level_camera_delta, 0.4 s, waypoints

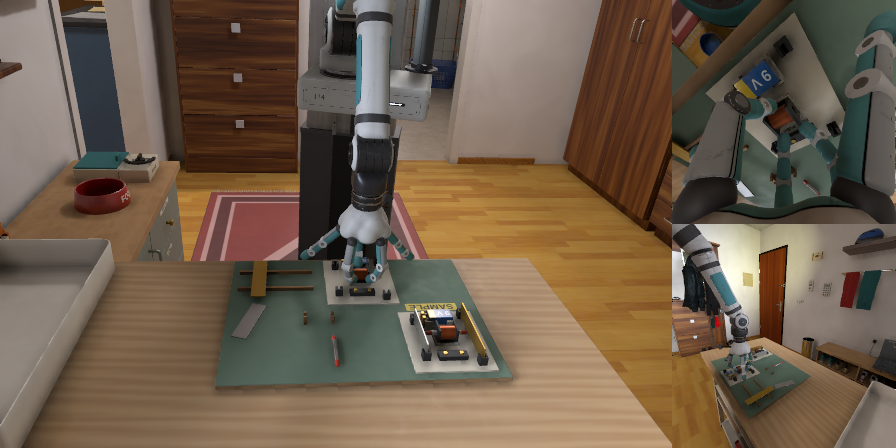R 72 576 912, -2 100 3, 10 3 -99, 39, tips 0 -27 146, 109 -36 132, 16 22 147, -16 22 146, -111 -36 131. Base. Camera 618, 2 46 89, 100 -4 0

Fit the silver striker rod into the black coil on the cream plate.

R497466485500487500499t500500500i504499496m500500500r500500501l497499497 B500500500
